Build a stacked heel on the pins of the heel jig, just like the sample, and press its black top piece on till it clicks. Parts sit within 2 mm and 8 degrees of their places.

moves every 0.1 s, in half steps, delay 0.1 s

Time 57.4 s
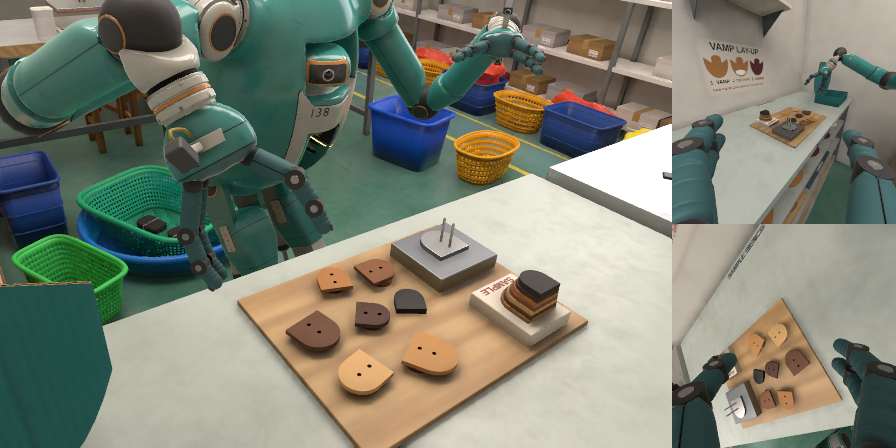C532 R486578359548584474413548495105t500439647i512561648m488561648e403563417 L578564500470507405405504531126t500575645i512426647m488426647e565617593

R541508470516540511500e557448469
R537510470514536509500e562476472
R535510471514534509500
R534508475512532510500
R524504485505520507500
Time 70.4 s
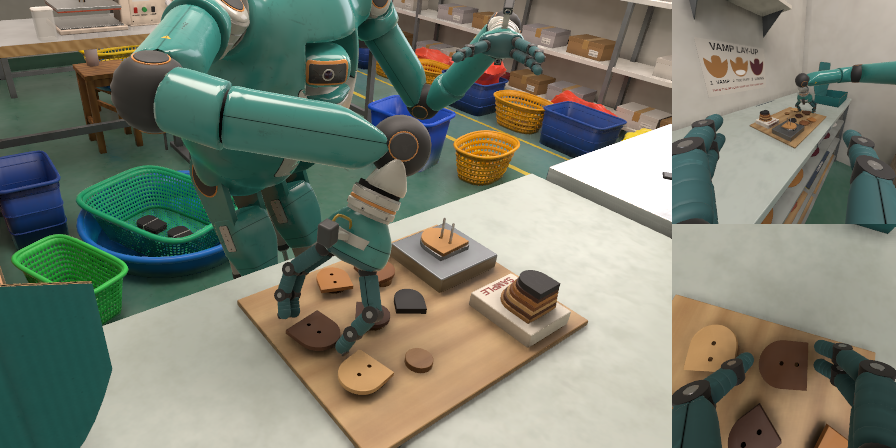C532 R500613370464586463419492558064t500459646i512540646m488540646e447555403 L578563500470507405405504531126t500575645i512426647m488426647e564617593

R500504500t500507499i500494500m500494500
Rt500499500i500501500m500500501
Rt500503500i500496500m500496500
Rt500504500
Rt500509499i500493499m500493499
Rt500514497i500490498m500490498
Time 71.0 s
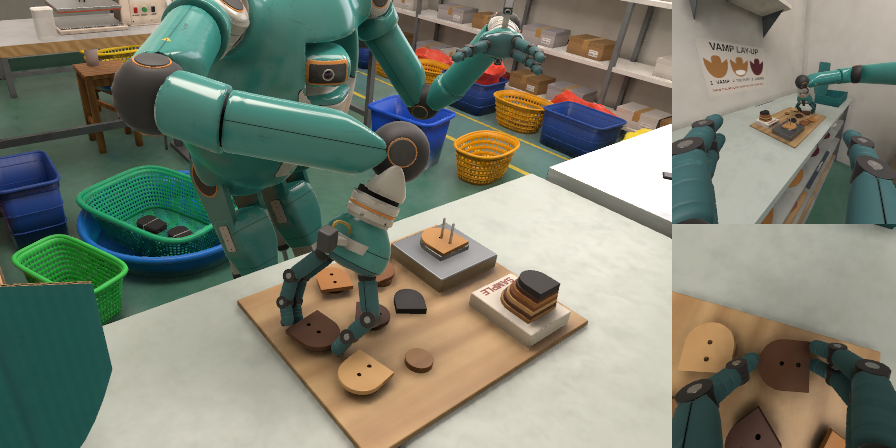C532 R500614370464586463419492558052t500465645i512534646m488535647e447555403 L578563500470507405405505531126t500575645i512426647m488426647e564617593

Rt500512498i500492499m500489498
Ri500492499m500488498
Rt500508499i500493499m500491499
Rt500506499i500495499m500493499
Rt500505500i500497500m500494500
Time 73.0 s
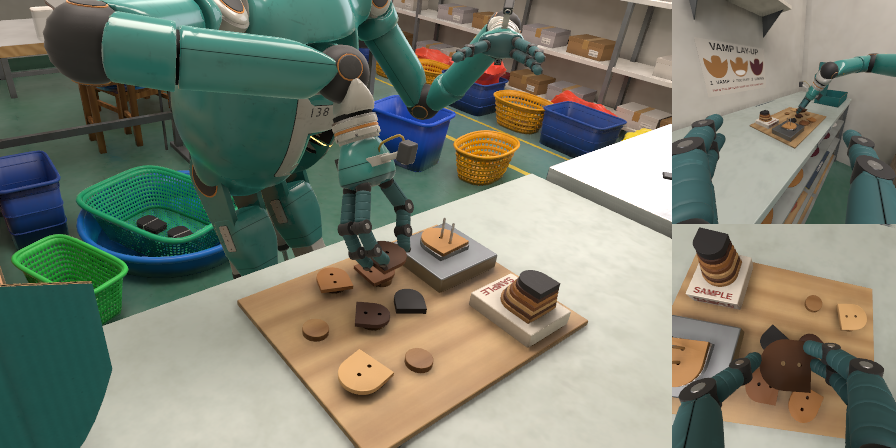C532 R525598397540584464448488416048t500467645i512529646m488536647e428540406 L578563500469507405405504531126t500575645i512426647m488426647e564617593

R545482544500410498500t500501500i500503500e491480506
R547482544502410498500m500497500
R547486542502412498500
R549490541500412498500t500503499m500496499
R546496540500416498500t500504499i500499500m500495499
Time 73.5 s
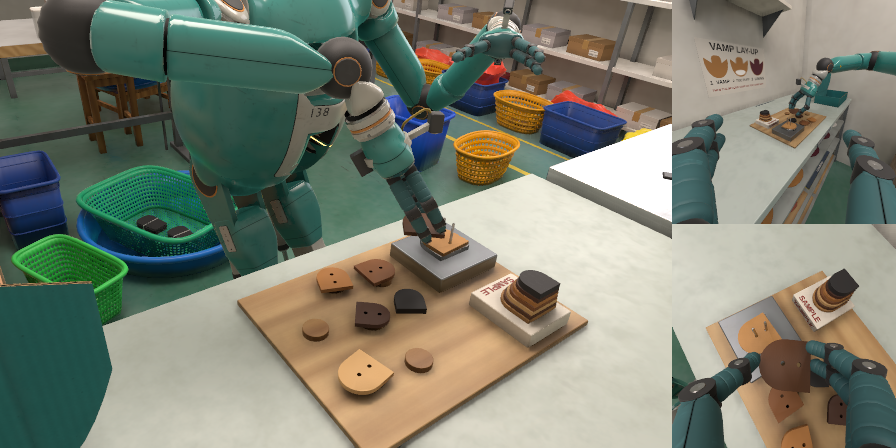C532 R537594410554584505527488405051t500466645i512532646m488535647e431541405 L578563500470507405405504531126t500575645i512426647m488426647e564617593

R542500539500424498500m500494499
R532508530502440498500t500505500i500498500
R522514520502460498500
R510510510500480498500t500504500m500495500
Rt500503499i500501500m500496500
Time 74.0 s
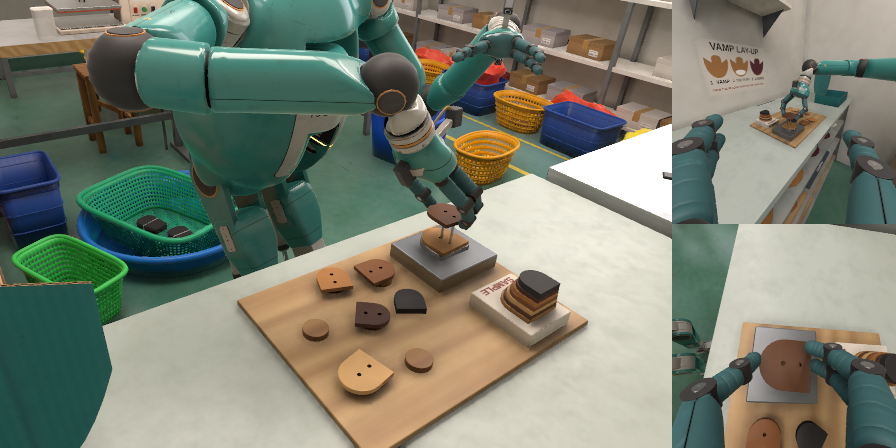C532 R545596418548583529567487427049t500467646i512530646m488535646e441548403 L578564500470507405405504531126t500575645i512426647m488426647e565617593

Rt500502499
hold
R500502500t500501500i500501500m500496500
hold
Rm500495499
R498502500t500503499
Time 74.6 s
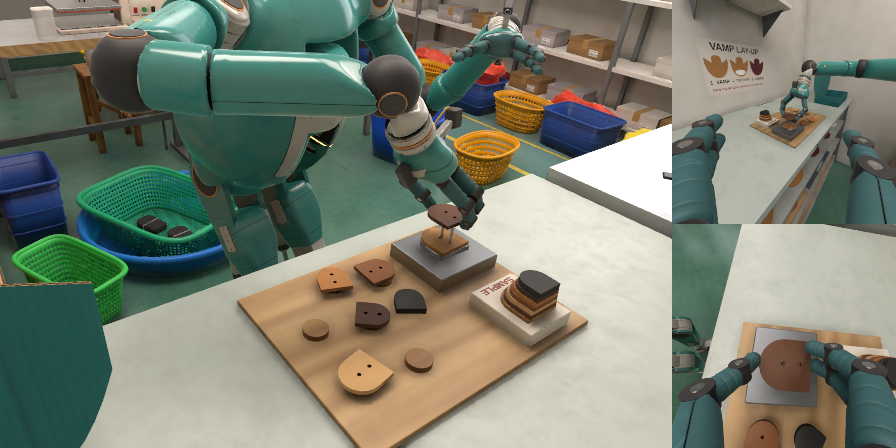C532 R545596418548583529568487427051t500466646i512531646m488535647e442549403 L578563500470507405405504531126t500575645i512426647m488426647e564617593

hold
hold
Rt500505500i500499500
Ri500498500m500494500
R502500500t500506499m500494499
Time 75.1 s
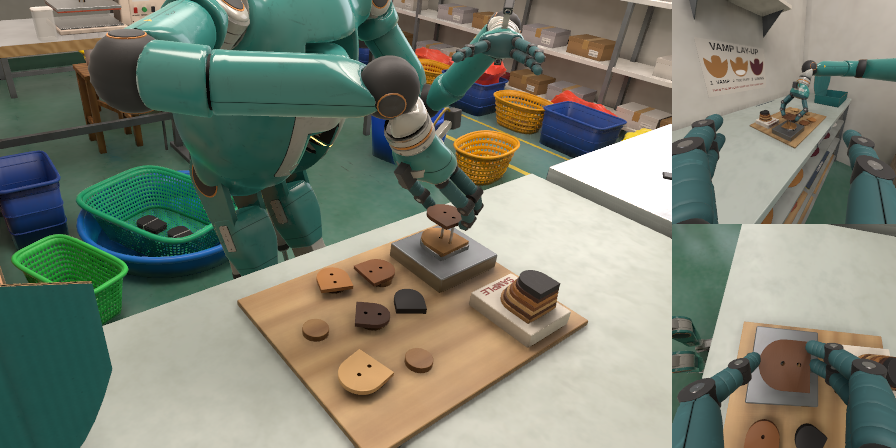C532 R545596418548583529568487427050t500466645i512531646m488535647e442549403 L578564500470507405405504531126t500575645i512426647m488426647e564617593

R502500500504498497500t500504499m500495499
R502502500t500503499i500501500
R502506500t500502500m500496500
R500508500t500502500
R500508500t500501500i500501500m500497500
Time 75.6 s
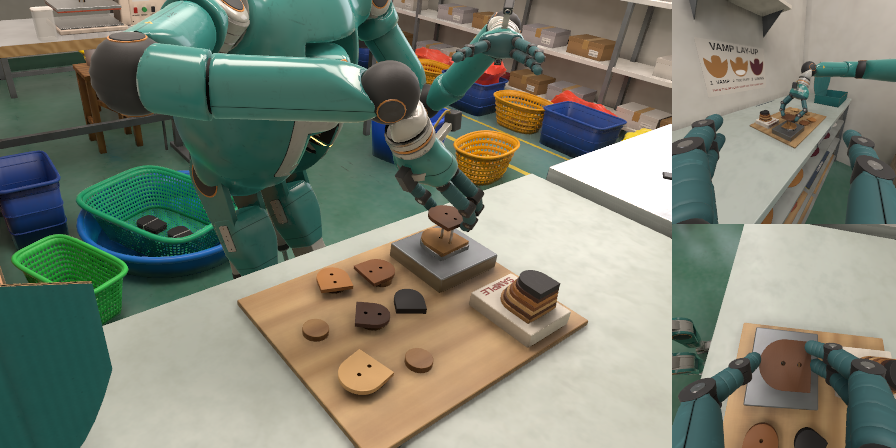C532 R545597418548582531568487428050t500466646i512531646m488536647e442550403 L578564500470507405405504531126t500575645i512426647m488426647e564617593

R500512500
R500518500
R500524500i500501500
R500526500t500503499m500496499
R498526498m500495499
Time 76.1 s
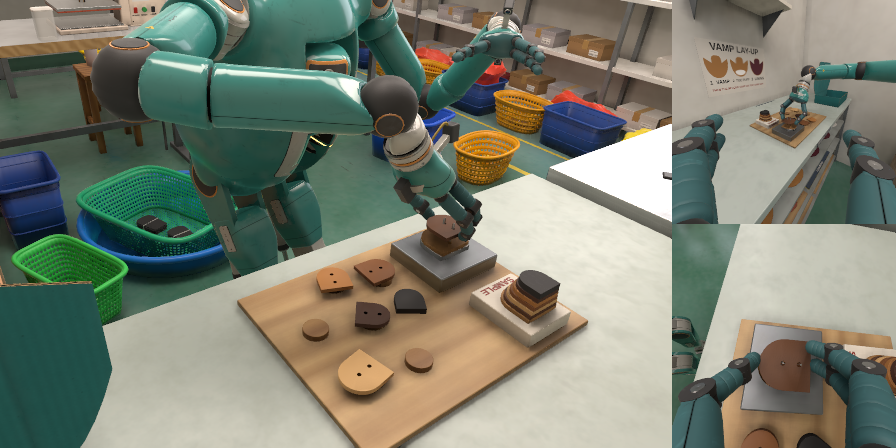C532 R545602418548582531568487428051t500466646i512532646m488536647e442551403 L578563500470507405405504531126t500575645i512426647m488426647e564617593

R500522498i500499500
R500516500t500501500m500498500
R500508500t500500501i500499500m500501500
Rt500498500i500502500m500502500
Rt500497500i500504500m500503500
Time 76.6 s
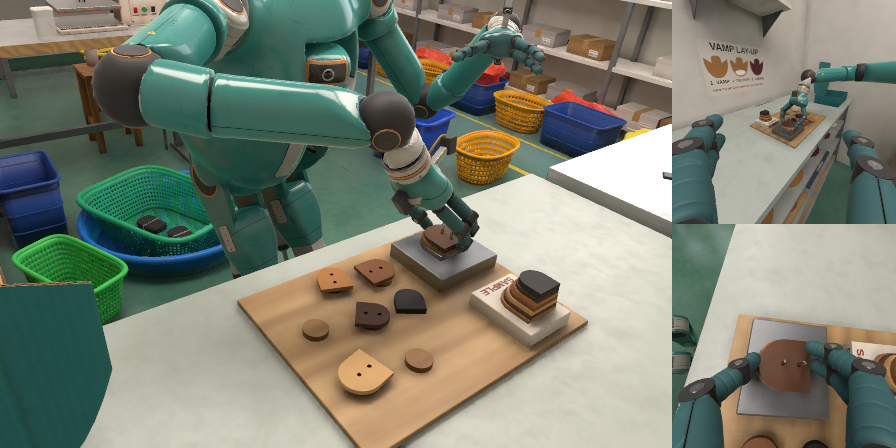C532 R545605418549582531568487428051t500466645i512531646m488536647e442553403 L578563500470507405405505531126t500575645i512426647m488426647e564617593

Rt500496500i500505500m500503500
Rm500502500
Rt500498500m500500501
Rt500498500m500499500
Rt500497500i500504500m500501500
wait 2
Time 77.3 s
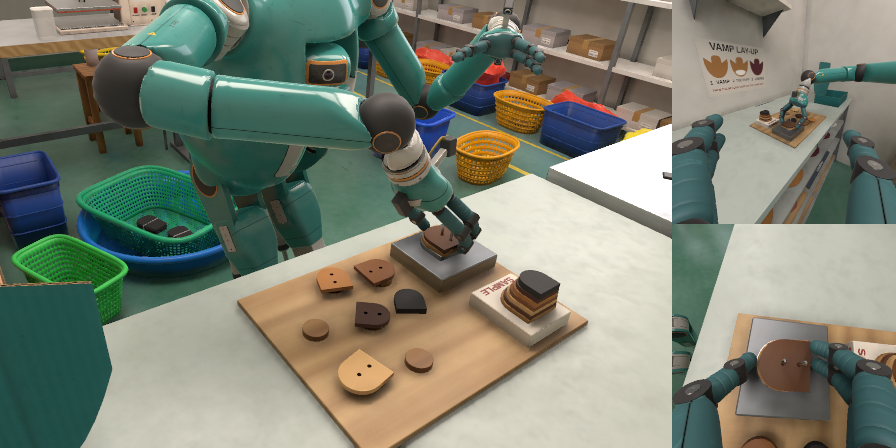C532 R545606418548582531568487428060t500461645i512537646m488538647e442554403 L578563500470507405405504531126t500575645i512426647m488426647e564617593

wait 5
R500498500
hold
hold
hold
R500470498e496480499
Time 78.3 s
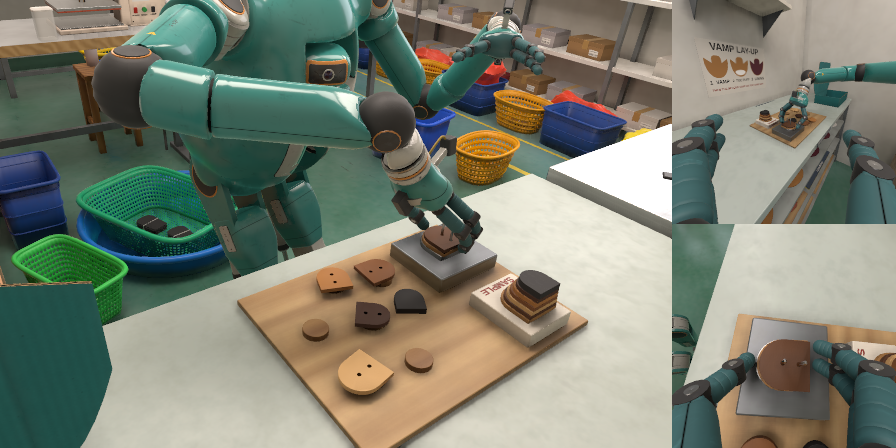C532 R545606418549582531568487428063t500459645i512539646m488540647e442553403 L578563500470507405405504531126t500575645i512426647m488426647e564617593

R496442491500506500500
R481450463500522500500
R462476432500538502500
R453500415500546502500
R452510410500550500500
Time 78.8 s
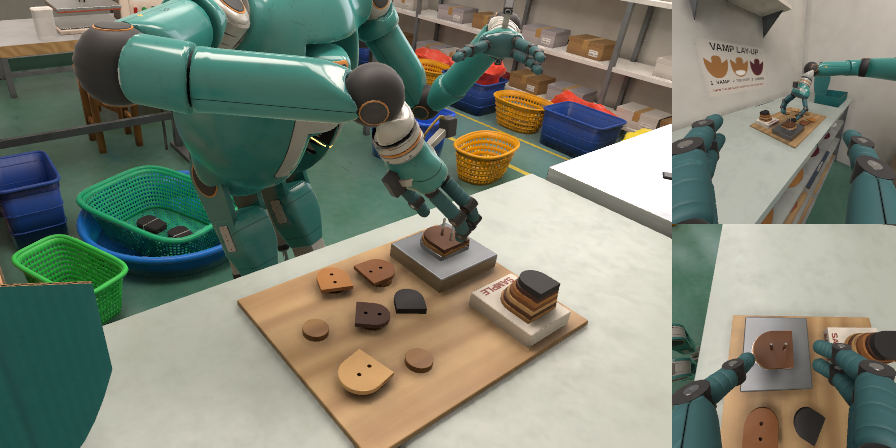C532 R540597407553582521552488416063t500459645i512539646m488540647e433545404 L578563500469507405405505531126t500575645i512426647m488426647e565617593

R450516412500550500500
R450516412500550502500
R452516412500550502500
R452516410500552502500
R452516410500552500500
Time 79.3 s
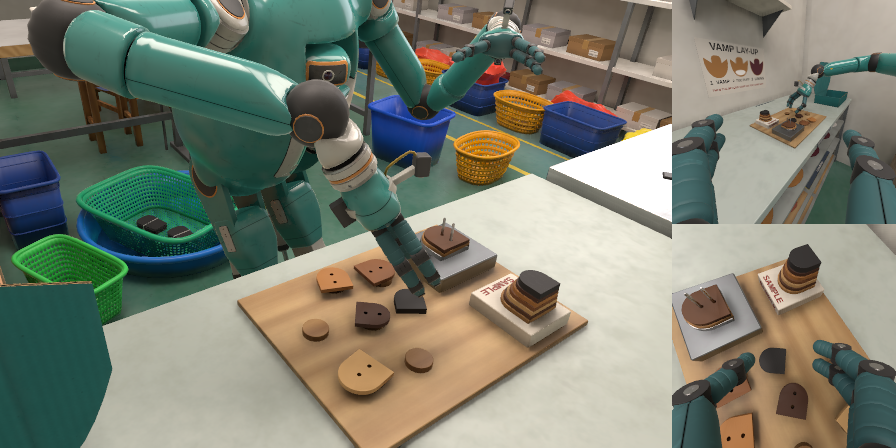C532 R528601385556582498513489401063t500459645i512539646m488540647e424540407 L578563500470507405405504531126t500575645i512426647m488426647e565617593

R453516413500550500500
R456516419500546502500
R461514424500542502500
R468512439500534500500
R477508456498526500500e504494499
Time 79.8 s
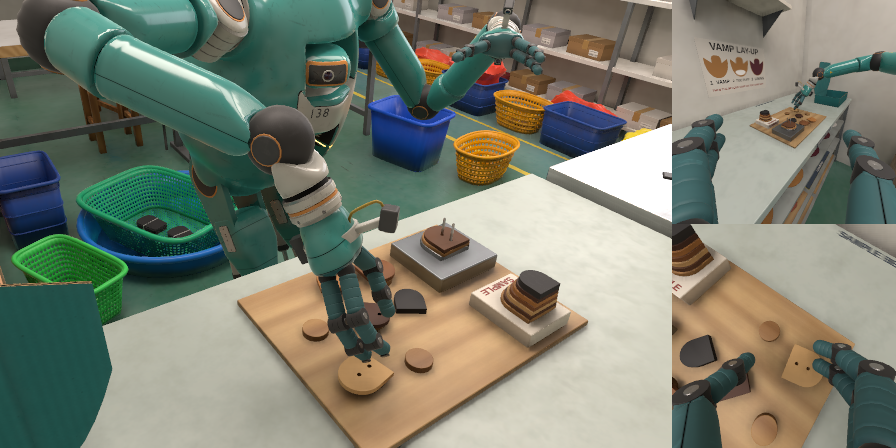C532 R516605359549583473465491407063t500459645i512539646m488540647e422540408 L578564500470507405405504531126t500575645i512426647m488426647e565617593

R488504478498514500500e504496499
Re500500500
R500504500
R500498498500500500500
R500500500
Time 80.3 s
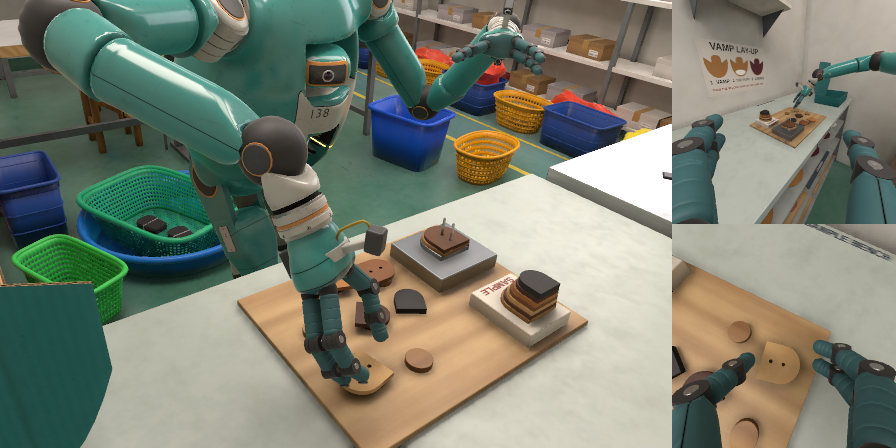C532 R513606355546583469457490410063t500459645i512539646m488540647e422539408 L578563500470507405405504531126t500575645i512426647m488426647e565617593

R500502502
R502512502
R504524501
R504530501
R500526502
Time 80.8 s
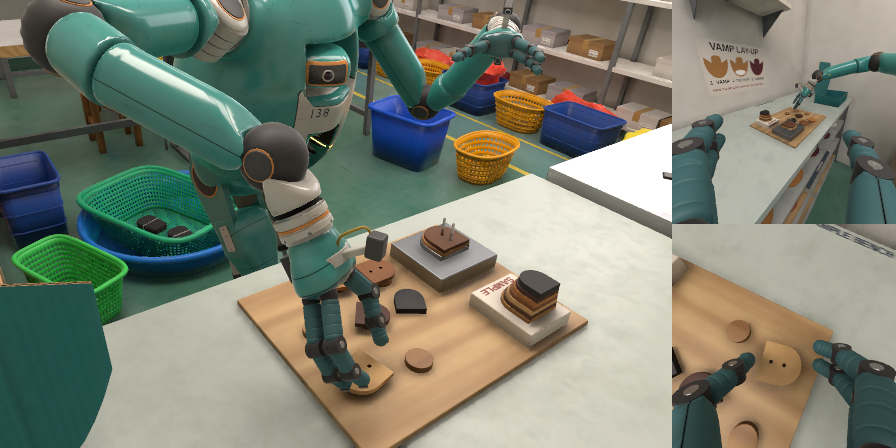C532 R514610355546583469457490410063t500459645i512539646m488540647e423541407 L578564500470507405405504531126t500575645i512426647m488426647e565617593

R500520502t500504500i500497500m500497499
R500516500t500503500
Rt500505499i500496500m500496499
R500502500t500501500i500499500m500499500
Rt500503501i500497501m500497501
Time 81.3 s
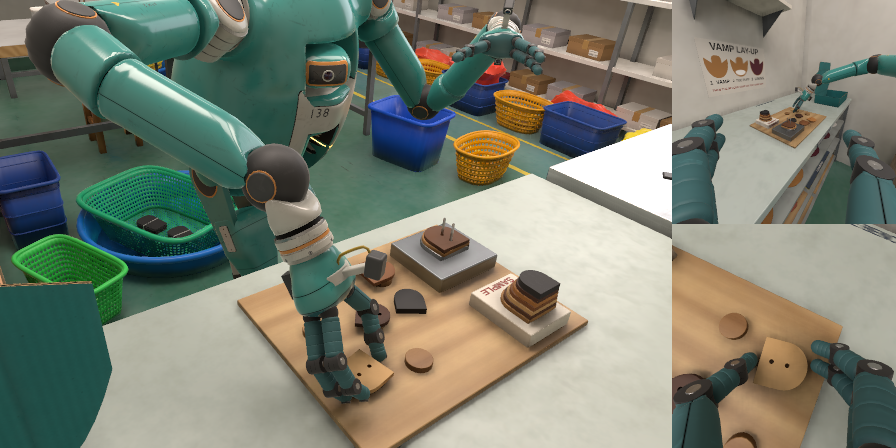C532 R514614355546583469457490410057t500463645i512537646m488537646e424543407 L578564500470507405405504531126t500575645i512426647m488426647e565617593

Rt500504501i500495501m500495501
R500500500t500501500i500499500m500499500
Rt500506499i500495499m500495499
Rt500511498i500492499m500492499
Rt500514497i500490498m500489498
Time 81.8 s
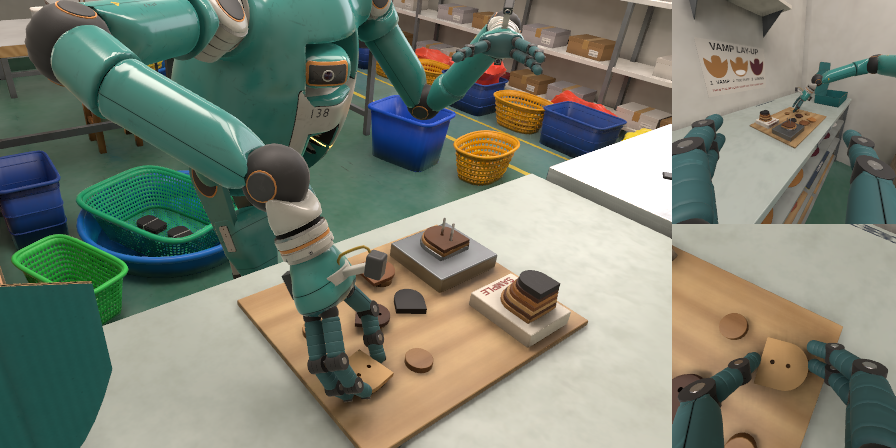C532 R514614355546583469457490410047t500468645i512530646m488534646e424543407 L578564500470507405405504531126t500575645i512426647m488426647e565617593

Rt500511498i500494499
Rt500508499m500489499
Rt500505499i500501500m500491499
Rt500503500i500503501m500492499
Rt500502500i500504501m500493499
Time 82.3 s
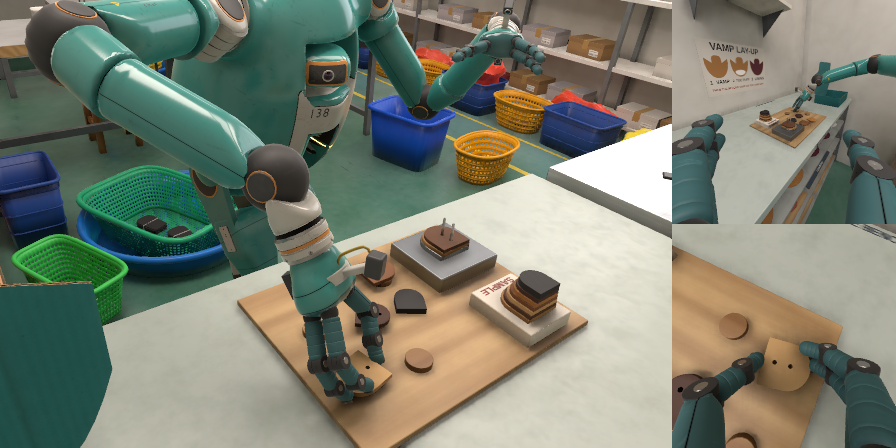C532 R514614355546583469457490410044t500469645i512525645m488535647e424543407 L578563500470507405405504531126t500575645i512426647m488426647e565617593

Rt500501500i500502501m500495500
R500494500i500499500m500499500
R502486502500502502500i500497499m500500501
R509468517502512502500m500499500
R519456535502526500500
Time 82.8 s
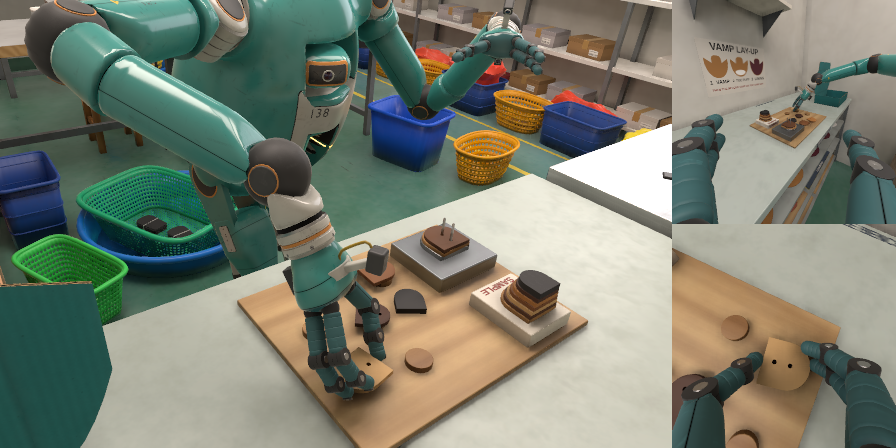C532 R515611356544584468454491412045t500469646i512525645m488537648e424542407 L578564500470507405405504531126t500575645i512426647m488426647e565617593

R531460553500542500500
R537476566498552502500
R543482573498560502500
R549480582500570500500m500498499
R555476593500580500500
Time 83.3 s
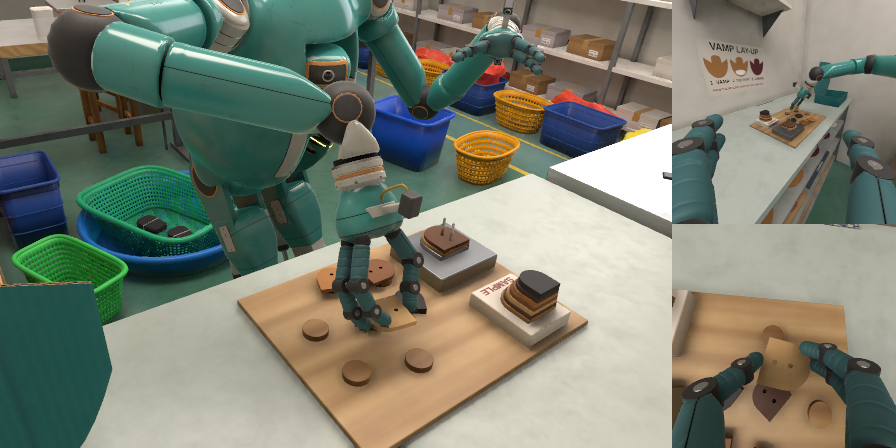C532 R523603371526584452421490439045t500469646i512525645m488536647e430543405 L578564500470507405405504531126t500575645i512426647m488426647e565617593

R560472598500584502500t500502499m500497499
R560472600498584502500e667532508
R558474601498584502500t500503499e666498527
R558476599500582502500m500497500e657462541
R555482593500578502500m500496500e636438551
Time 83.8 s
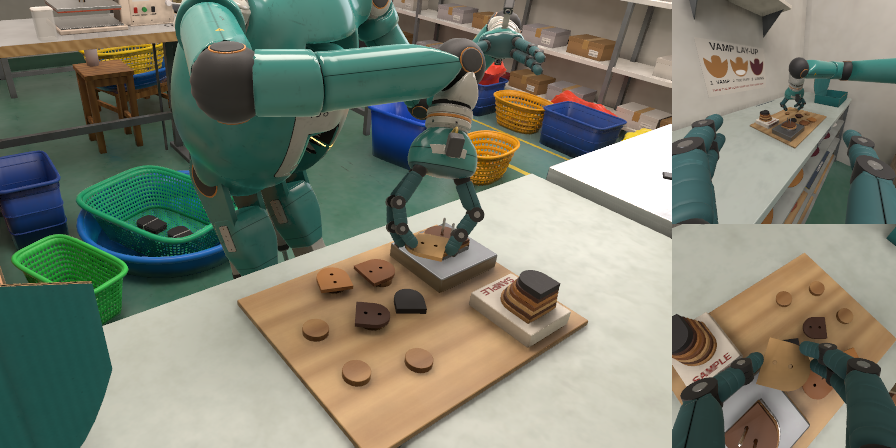C532 R537595398486584447401490512044t500469645i512525645m488536647e469551405 L578563500470507405405505531126t500575645i512426647m488426647e565617593

R549492584500574502500e617442557
R537502562500556500500e581464547
R522512541500536500500t500503500e547486532
R510510518500518500500m500495500e521496516
hold
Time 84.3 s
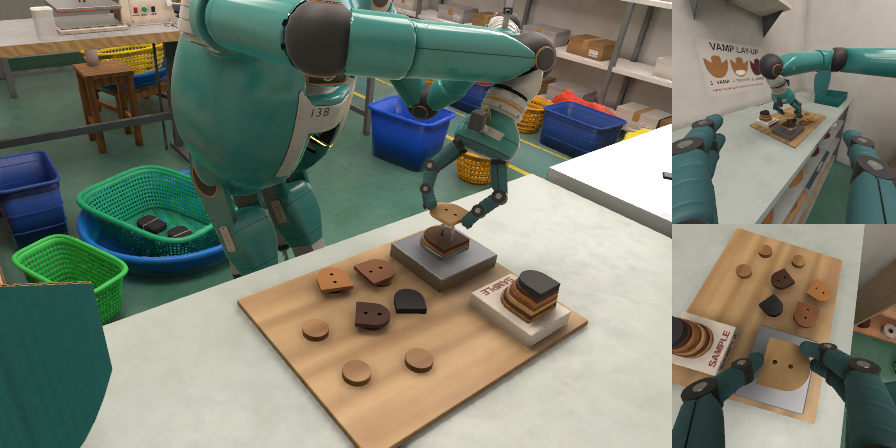C532 R546596415460583462420489560044t500469645i512525645m488536647e497540418 L578564500470507405405504531126t500575645i512426647m488426647e564617593

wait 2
Rm500495499
Rm500494499
R500504498502500498500t500504499
R497508496504502497500e493492495
R498508498e496486499
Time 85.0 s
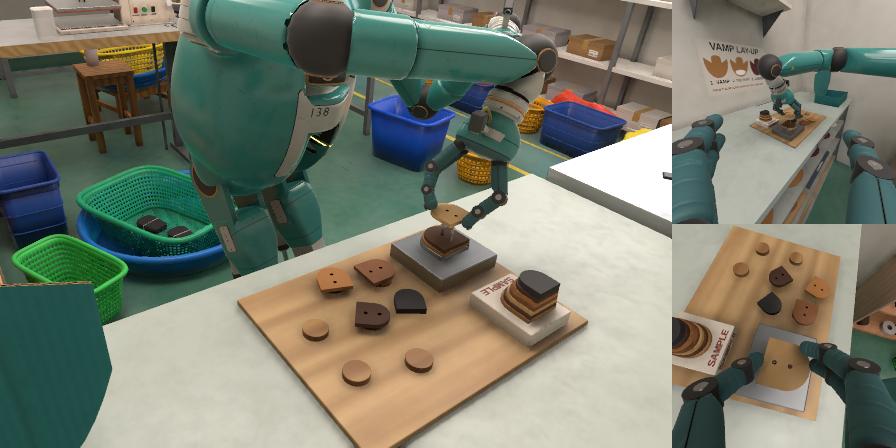C532 R546596415461584463421489560044t500469645i512525645m488535647e496539418 L578564500470507405405504531126t500575645i512426647m488426647e564617593

R500506500e500488502
R502506500e500492502
R500512500m500494499e500494502
R500518500e503492504
R500526500t500504499e505492505
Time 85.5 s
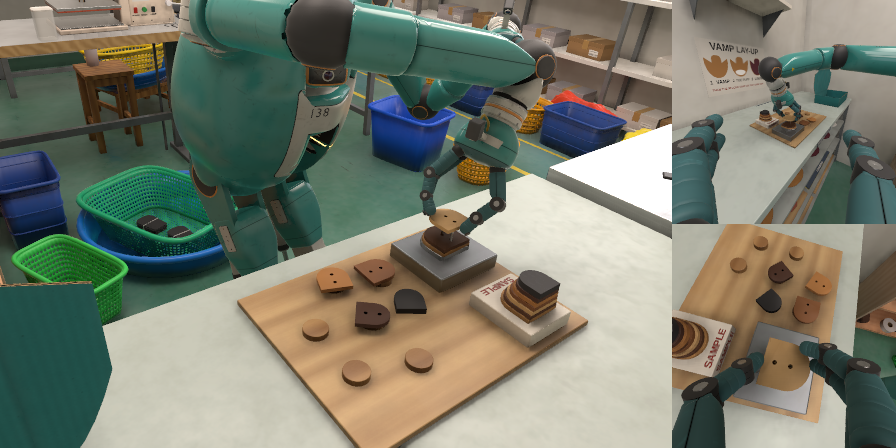C532 R546599415460584464421489560043t500469645i512525645m488535647e497537418 L578564500470507405405504531126t500575645i512426647m488426647e565617593

R500528500e503496504
R500522500t500499499i500505500m500499499e503496504
R500514500t500496500i500510501m500501499e500494502
R498506502t500496500e500490502
Rt500493500i500509501m500504500
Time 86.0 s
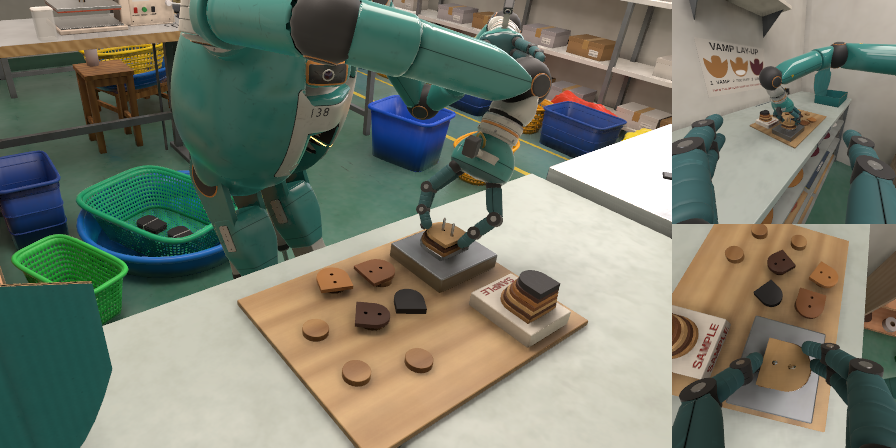C532 R545605415460584464421489560048t500468645i512529645m488536646e498536419 L578564500470507405405504531126t500575645i512426647m488426647e565617593

R500498500500500498500t500494500m500506500
Rm500504500
Ri500502500m500499500
hold
hold
R493468495t500501500i500499500m500499500e492468502
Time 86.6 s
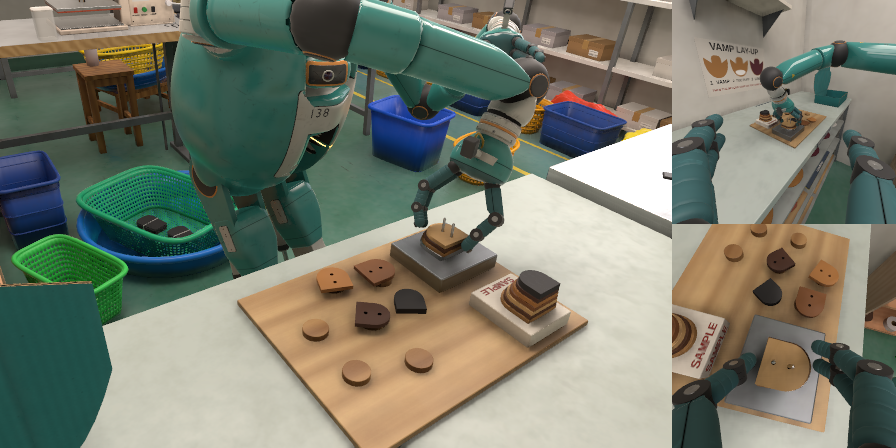C532 R545605415461585464421489560061t500461645i512538646m488539646e498535419 L578563500470507405405505531126t500575645i512426647m488426647e565617593

R480446492t500500501i500501500e477448496
R449472479502500498500e448464475
R420518465504502497500i500500501m500499500
R410536458504504497500
R417538463504502497500i500499500
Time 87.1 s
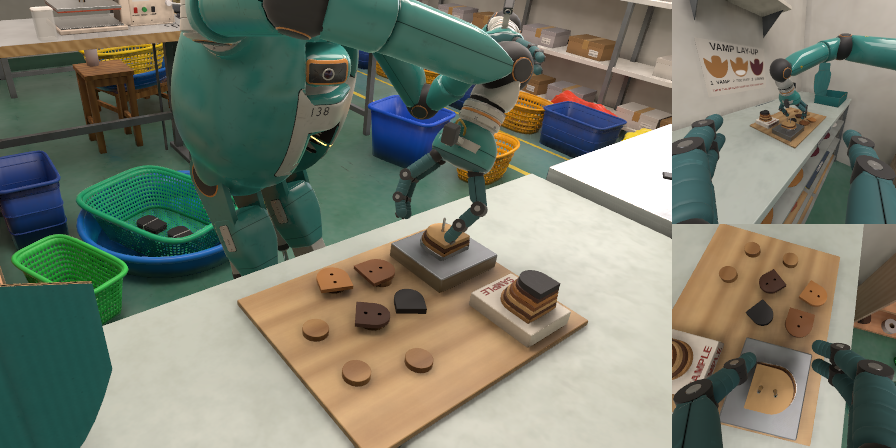C532 R535600411462585464421490560061t500460646i512539647m488539646e487528414 L578563500470507405405504531126t500575645i512426647m488426647e564617593

R435530472502502498500
R455520480
R478512490
R493504495
R500500498
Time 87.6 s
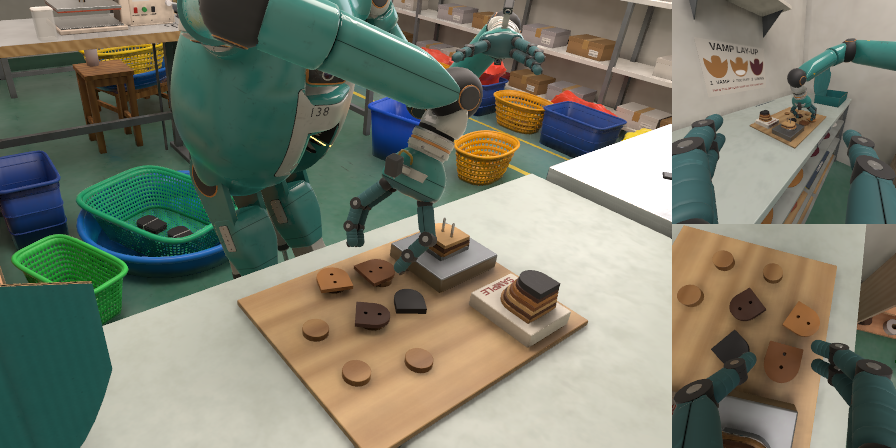C532 R520607404463587466422491561060t500460646i512537647m488538646e473530408 L578563500469507405405504531126t500575645i512426647m488426647e564617593

hold
R500502500
R500512500
R500522500
R500524500
R500524500t500504499i500497500m500497500
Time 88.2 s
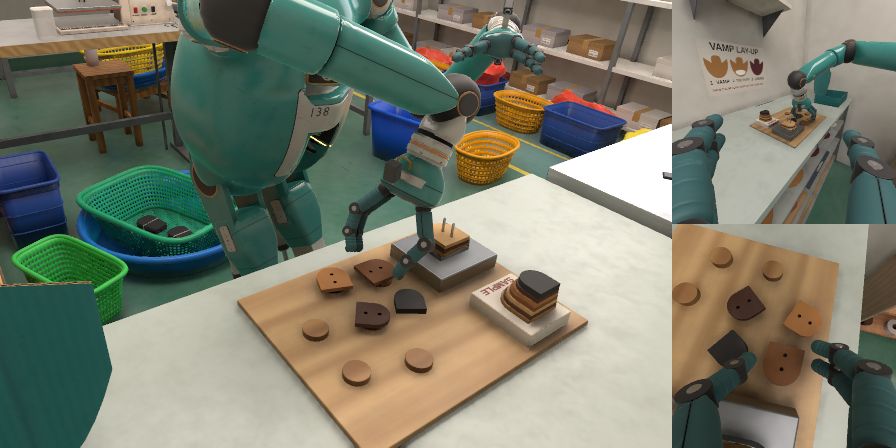C532 R520610404463586466422490562060t500460646i512537647m488538646e474532408 L578564500470507405405504531126t500575645i512426647m488426647e564617593

R500518500
R500514500t500503500
Rt500504500i500496500m500497500
Rt500501500i500499500m500499500
Rt500504500i500496500m500496500
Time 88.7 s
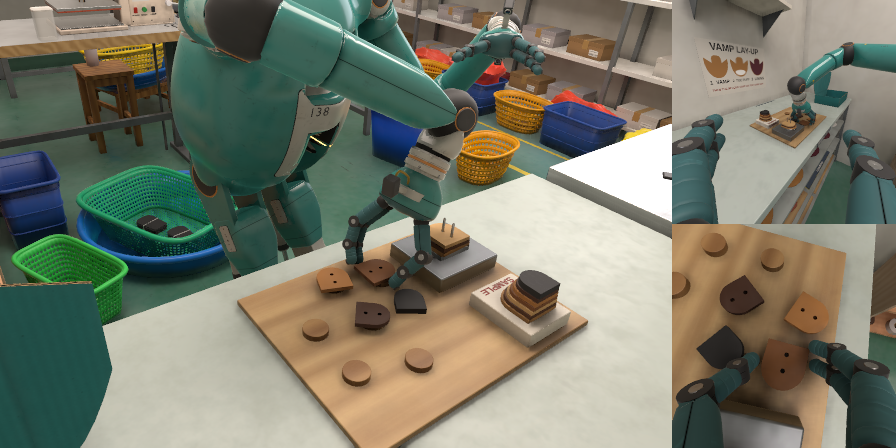C532 R520614404463587466422490562052t500465645i512534647m488535646e474533408 L578563500470507405405504531126t500575645i512426647m488426647e564617593

Rt500504500i500496500m500495500
hold
Rt500504499i500497499
Rt500508498i500494499m500494499
Rt500513497i500491498m500490498
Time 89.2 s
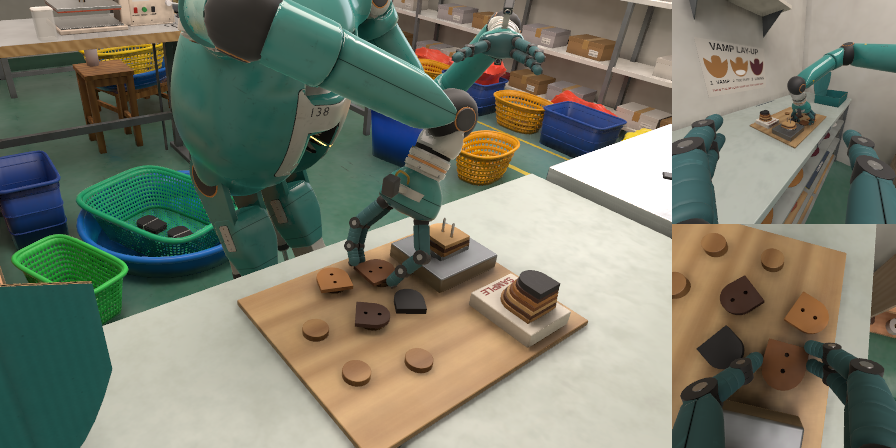C532 R520614404463587466422490561045t500468645i512530646m488532647e474533408 L578563500470507405405504531126t500575645i512426647m488426647e564617593

Rt500511498
hold
Rt500506499i500500501m500491498
R498502500t500503500i500503501m500493499
Rt500502500i500504501m500494499
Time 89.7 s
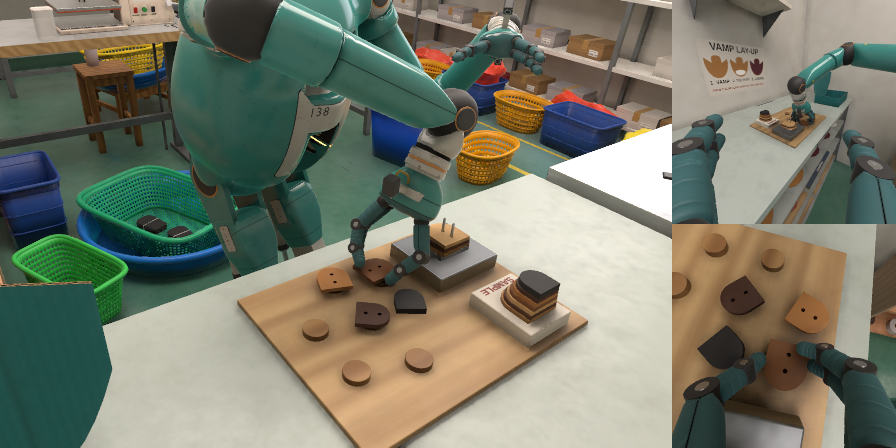C532 R520614404463587466422490561038t500472645i512522645m488533647e474533408 L578564500470507405405504531126t500575645i512426647m488426647e564617593

Rt500501500i500504501
Rm500495500
R500498500t500501500i500501500m500498500
R500492500t500501500i500498499m500501500
R505476503500492500500m500500499
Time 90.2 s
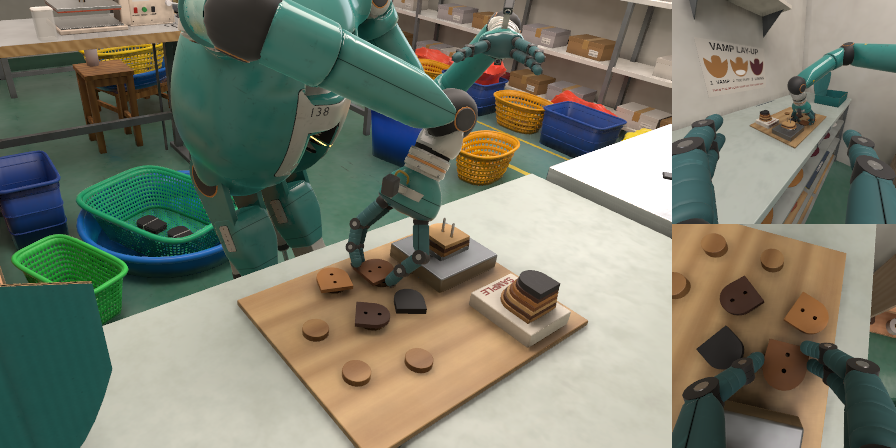C532 R520614404463587466422490561042t500470646i512526646m488532647e474533408 L578564500470507405405504531126t500575645i512426647m488426647e564617593

R514454508500478500500i500498500m500499500
R525442513500456500500e495460507
R539446521500432502500
R548452525498416502500
R552454525498410502500
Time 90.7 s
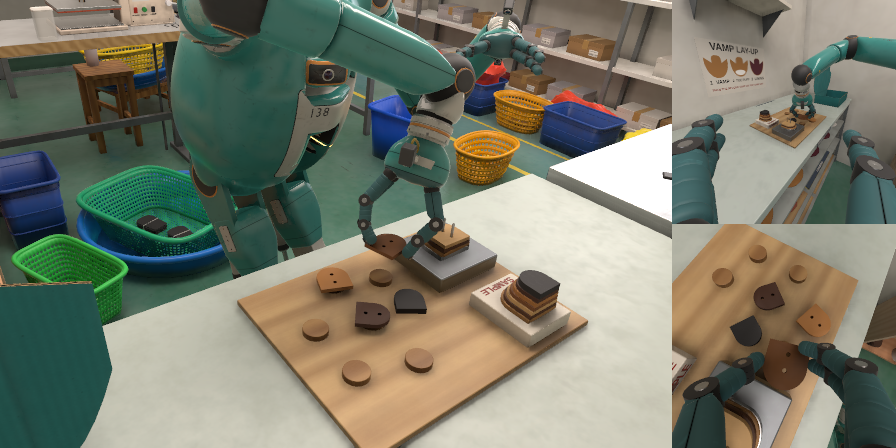C532 R525603406475586456406490533042t500470646i512524646m488534647e473526409 L578564500469507405405504531126t500575645i512426647m488426647e564617593

R552462525498408502500t500502500
R550474525498408500500e471478499
R547486521498414500500m500497500
R544494518498420500500t500502499m500497499
R538506515500432500500
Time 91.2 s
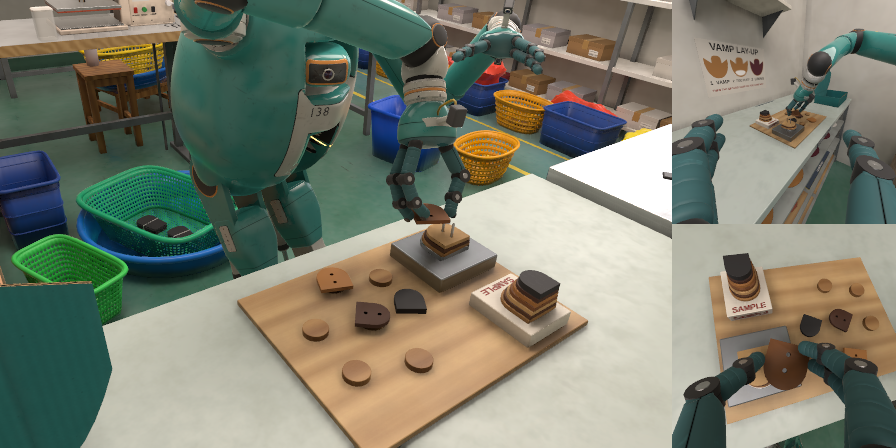C532 R540594413516585450413488452041t500470646i512523646m488534647e467520409 L578563500469507405405505531126t500575645i512426647m488426647e564616593

R527510511500450498500m500497499
R516512507500468498500
R507506503
Rt500502500m500496500
R500500500500500500500
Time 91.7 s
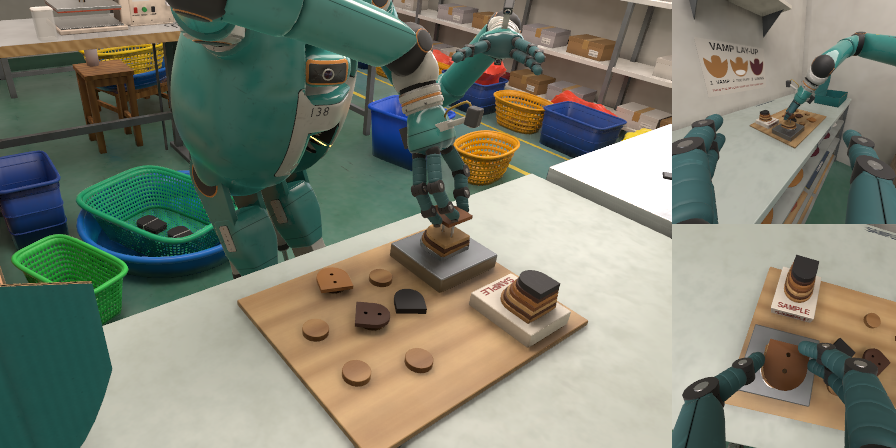C532 R546596416535584460439488422041t500470645i512523646m488533647e462522407 L578564500470507405405504531126t500575645i512426647m488426647e564617593

Rt500503500
Rm500496499
hold
Rt500503499
hold
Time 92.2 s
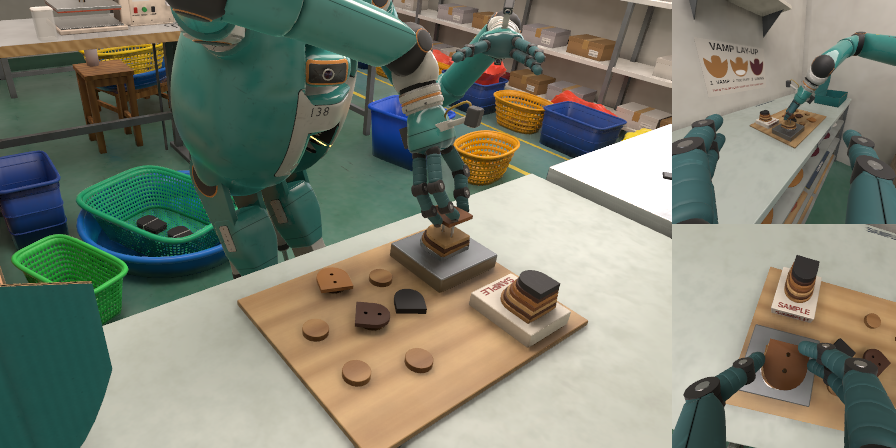C532 R546596416535584460439488421041t500471646i512523646m488533647e462522407 L578563500470507405405505531126t500575645i512426647m488426647e564617593

R500502500
R500504502500500502500m500495499
R500508502
R502508502
R500508500
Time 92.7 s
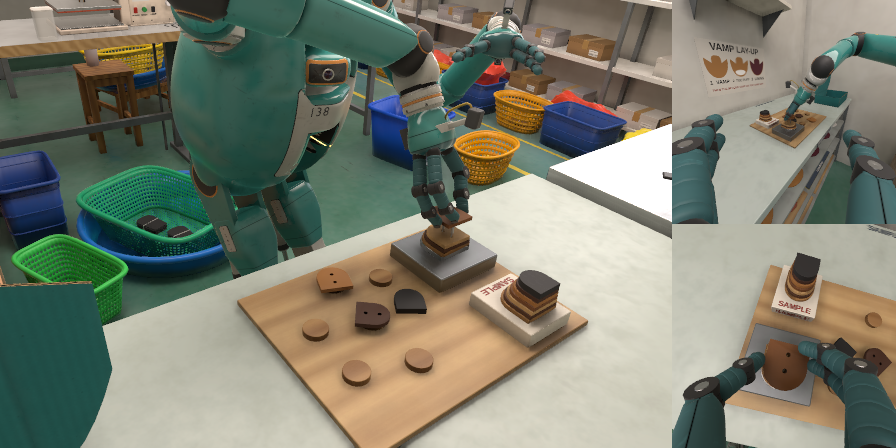C532 R546597417535585460439487421040t500471645i512523646m488533646e463523407 L578564500470507405405504531126t500575645i512426647m488426647e564617593

R500508500
R500510500
R500516500
R500520500
R500522500
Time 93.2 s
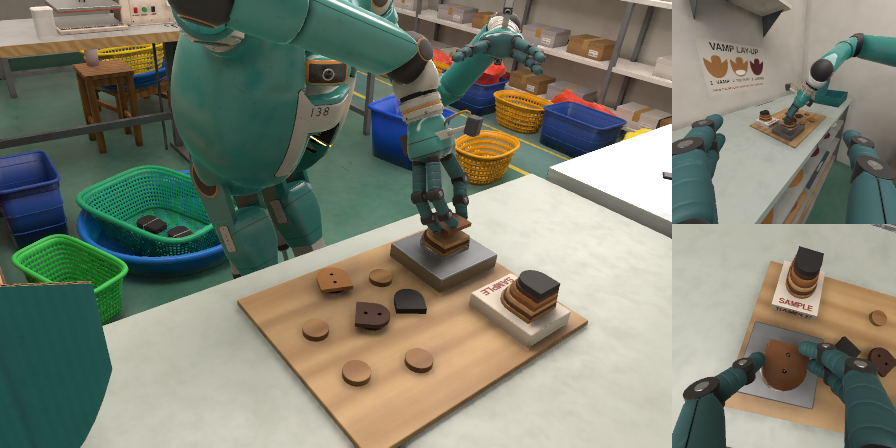C532 R547599417535585460439487421040t500471645i512523646m488533646e464524407 L578563500470507405405504531126t500575645i512426647m488426647e564616593

R498518500t500497500i500506500m500501500
R498510498t500496500m500502500
Rt500496500m500503500
Rt500495500i500508500m500505500
Rm500503500
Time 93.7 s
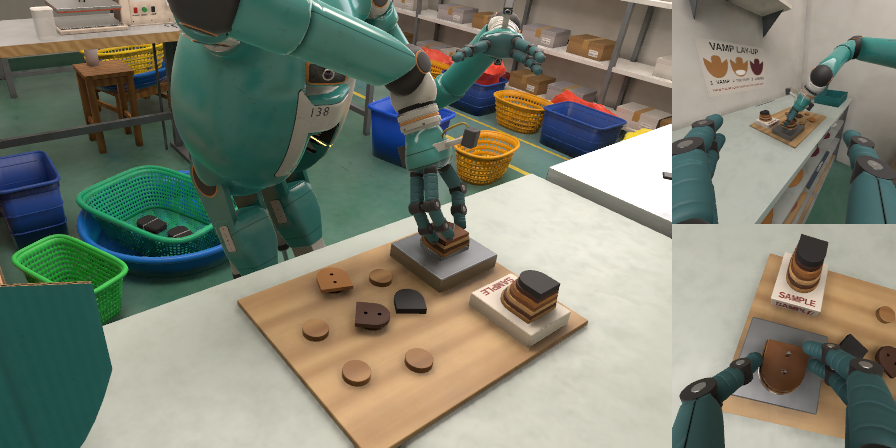C532 R546603416535585460439488421047t500467645i512529646m488534646e465526407 L578563500470507405405504531126t500575645i512426647m488426647e564616593

Rt500497500m500501500
Ri500503501m500499500
hold
hold
hold
R493474497500502500500e491480504
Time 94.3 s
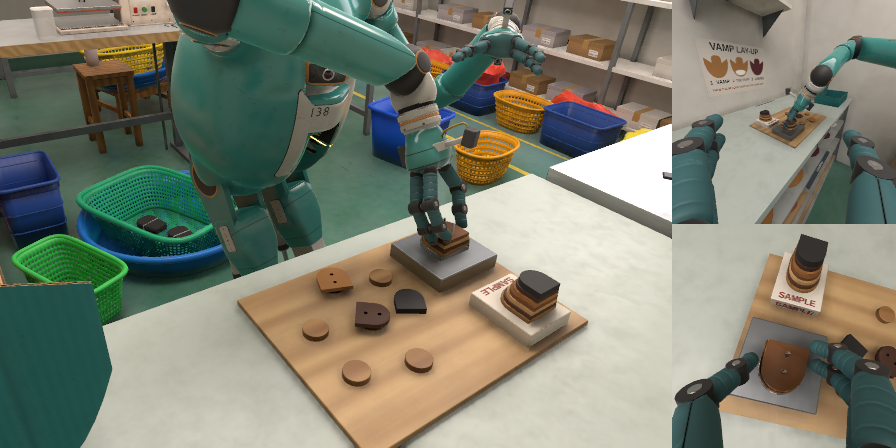C532 R546603416535585460439488421056t500463645i512536647m488537647e464526407 L578563500470507405405504531126t500575645i512426647m488426647e564617593

R482450493500506500500
R453458481502516502500
R427484469504524501500
R413508462502528500500
R413524462502530500500
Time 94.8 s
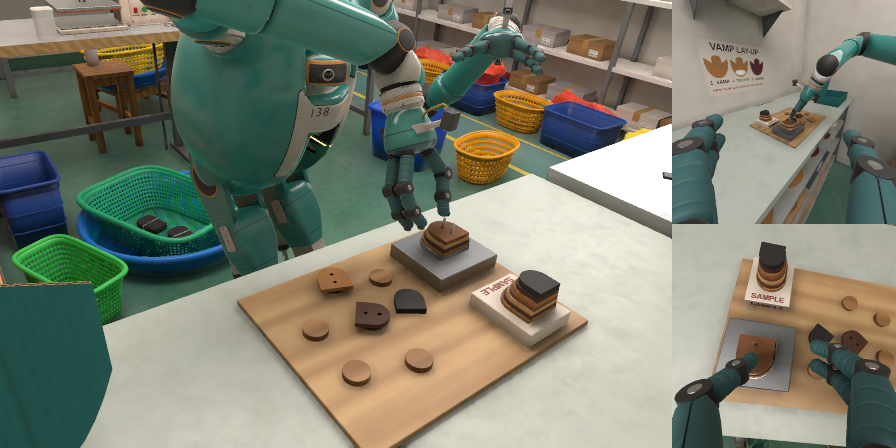C532 R534596411529585457429489430056t500463645i512536647m488536647e455522407 L578563500469507405405505531126t500575645i512426647m488426647e564617593

R415532463502530502500
R417534463502528502500
R422534466502526500500
R431530471500524500500e452506505
R444524476500518500500e463498507
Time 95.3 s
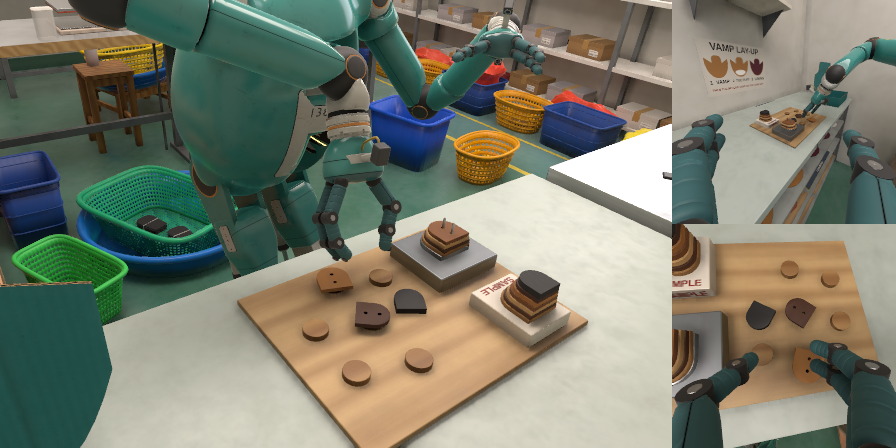C532 R510605400516586452413490453056t500463645i512536647m488536647e435526407 L578564500469507405405504531126t500575645i512426647m488426647e564617593

R462516483500514500500e474500505
R480508492
hold
hold
hold
R500510500
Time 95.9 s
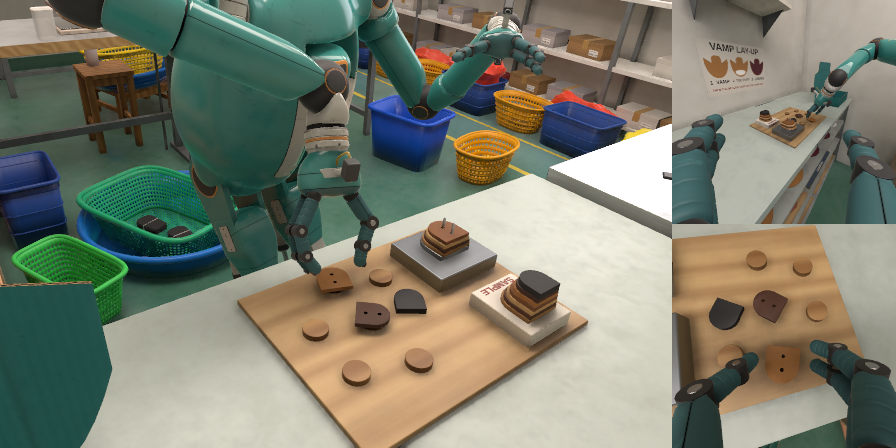C532 R505607398513586451410490458056t500463645i512536647m488536647e432526408 L578563500470507405405505531126t500575645i512426647m488426647e565617593

R500522500
R500526500
R500524498t500503500i500497500m500496500
R500518500m500497500
R500512500m500497500
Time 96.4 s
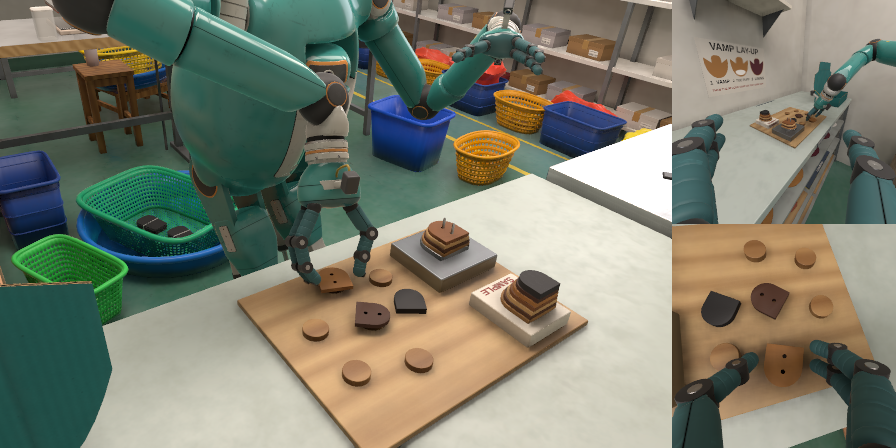C532 R505612398513586451410490458055t500464645i512536647m488536647e433528407 L578564500470507405405504531126t500575645i512426647m488426647e565617593

R500506500t500505499i500496499m500497499
Rt500501500i500499500m500499500
hold
Rt500503500i500496500m500497500
Rt500504500i500495500m500495500
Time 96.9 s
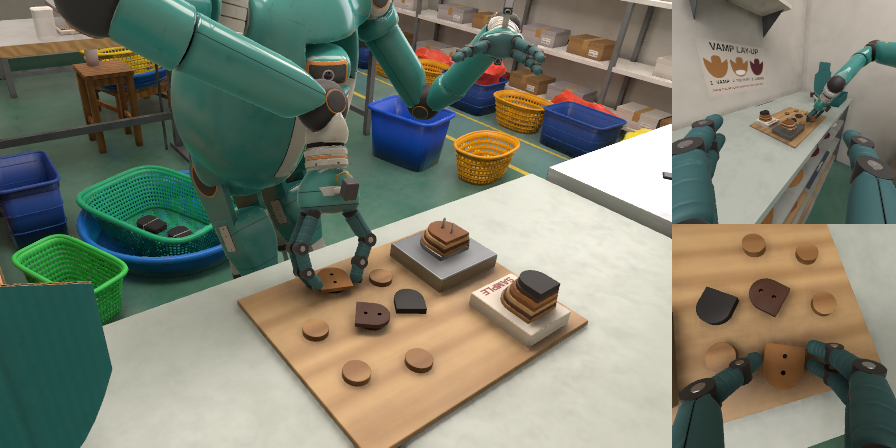C532 R505614398513586451410490458048t500467645i512533647m488533646e434528406 L578563500470507405405504531126t500575645i512426647m488426647e565617593

hold
Rt500503500
Rt500508498i500495499m500494499
Rt500513497i500492498m500490498
Rt500511497
